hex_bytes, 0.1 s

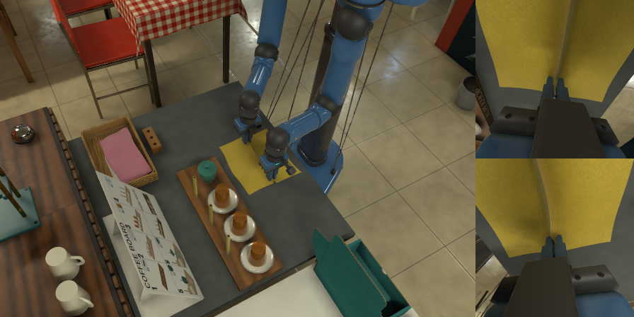R 73 1316 1064, 0 100 -1, -89 -1 -46, 7. L 163 1316 891, 0 100 -1, 89 1 46, 9. Base. Camera 2130, 2 81 59, 100 -3 0

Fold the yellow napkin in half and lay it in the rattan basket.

8018037F9800800800E95800800800800800800E7D800800800
